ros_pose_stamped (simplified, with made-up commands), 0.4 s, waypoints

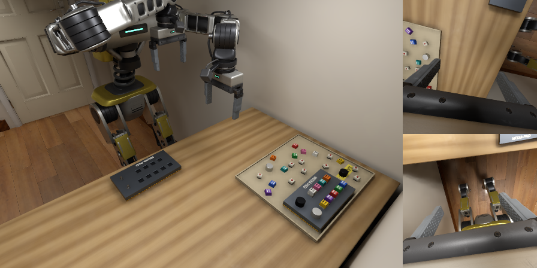R 279 26 277, 0 0 -100, 0 -100 0, 110. L 529 15 201, 0 0 -100, -99 10 0, 110. Base. Camera 925 -479 563, -56 57 -59, 72 70 0
right_pose: {position: {x: 0.2788, y: 0.0257, z: 0.2774}, orientation: {x: 1.000, y: 0.000, z: -0.001, w: 0.000}}
right_gripper: {position: 0.1100}
left_pose: {position: {x: 0.5292, y: 0.0154, z: 0.2012}, orientation: {x: 0.669, y: -0.743, z: 0.000, w: 0.001}}
left_gripper: {position: 0.1100}
base: {forward: 0.0000, left: 0.0000, turn_left: 0.000}

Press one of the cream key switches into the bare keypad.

right_pose: {position: {x: 0.2780, y: 0.0254, z: 0.2778}, orientation: {x: 1.000, y: 0.000, z: 0.000, w: 0.000}}
left_pose: {position: {x: 0.5282, y: 0.0152, z: 0.2018}, orientation: {x: 0.669, y: -0.743, z: 0.002, w: 0.004}}
base: {forward: 0.0260, left: 0.0000, turn_left: 0.000}
